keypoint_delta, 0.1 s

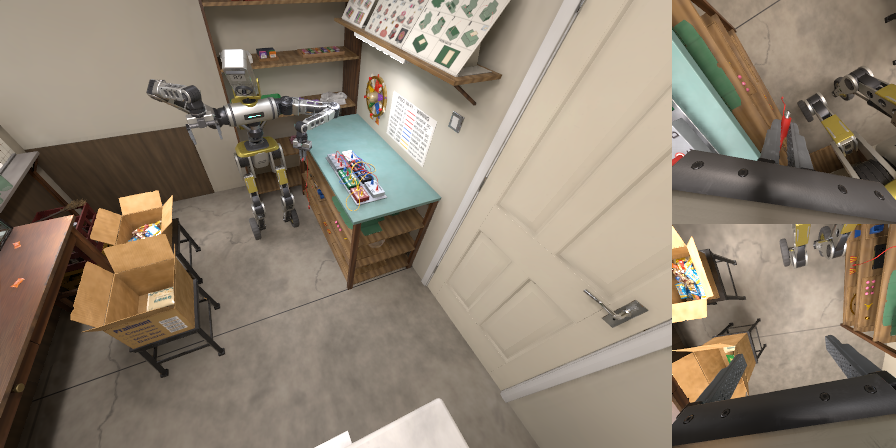R -611 664 1166, 0 100 0, 90 0 44, 110. L -193 961 1469, -2 100 -5, -95 0 32, 11. Base. Camera 1882, 2 73 68, 100 -2 0

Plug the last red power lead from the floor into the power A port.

R501498501500501500500501500 L500500502509500496490500503 B476499552
